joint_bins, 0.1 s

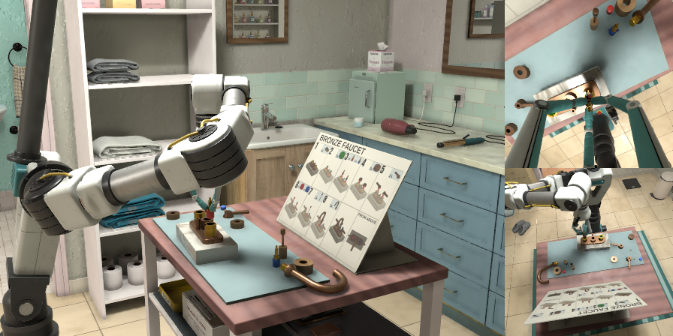R joints 128 46 -91 109 -66 101 33, 441 -130 140, 0 0 -100, -85 -53 0, 9, tips 0 -10 198, 10 6 199, -9 6 199. Torso joints 191. Base. Camera -34 -1403 581, 41 88 -25, 91 -42 -1

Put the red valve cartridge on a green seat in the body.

127 128 128 128 127 128 125 0 128 128 128 128 128 128 128 128 128 128 128 128 128
